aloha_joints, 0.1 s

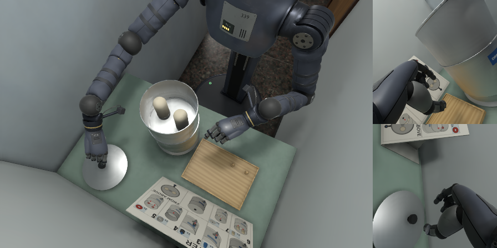R joints 59 24 -42 58 57 -53 -48, 764 -205 152, 40 -18 -90, 56 83 8, 34, tips 15 13 124, 15 80 125, 6 44 74, -10 40 66, -21 40 59. L joints -2 21 -4 137 39 -63 -9, 458 131 188, 42 -29 -86, -71 49 -50, 36, tips 15 -12 125, 15 -81 126, 7 -44 74, -10 -41 66, -21 -39 60. Torso joints 687. Base. Camera 695 224 995, -25 -24 -94, -56 82 -6
[-0.031, 0.369, -0.076, 2.392, 0.674, -1.108, -0.159, 0.37, 0.015, -0.012, 0.125, 0.015, -0.081, 0.126, 0.007, -0.044, 0.074, -0.010, -0.041, 0.066, -0.021, -0.039, 0.060, 1.038, 0.417, -0.741, 1.016, 0.997, -0.927, -0.831, 0.35, 0.015, 0.013, 0.124, 0.015, 0.080, 0.125, 0.006, 0.044, 0.074, -0.010, 0.040, 0.066, -0.021, 0.040, 0.059, 0.687, 0.000, 0.000, 0.000]

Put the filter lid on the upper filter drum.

[-0.031, 0.369, -0.075, 2.391, 0.675, -1.107, -0.160, 0.37, 0.015, -0.012, 0.125, 0.015, -0.082, 0.126, 0.007, -0.044, 0.074, -0.010, -0.041, 0.066, -0.021, -0.039, 0.060, 1.010, 0.388, -0.761, 0.904, 1.062, -0.798, -1.146, 0.35, 0.015, 0.013, 0.124, 0.015, 0.080, 0.125, 0.006, 0.044, 0.074, -0.010, 0.040, 0.065, -0.021, 0.040, 0.059, 0.686, 0.000, 0.000, 0.000]
